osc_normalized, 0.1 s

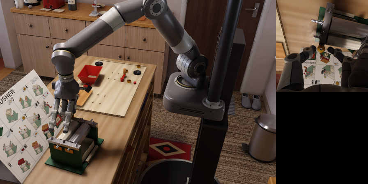R 538 360 145, 0 0 -100, -9 100 0, 36, tips 0 -31 176, 30 125 157, 0 29 178, -30 125 157. Base. Camera 37 1229 877, 19 -82 -53, -97 -25 4

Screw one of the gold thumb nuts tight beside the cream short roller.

[0.000, -0.003, 0.000, 0.000, 0.000, 0.000, 0.57, 0.000, 0.019, 0.001, 0.000, 0.000, 0.000, 0.000, -0.013, 0.003, 0.000, 0.000, 0.000, 0.000, 0.000, 0.000]
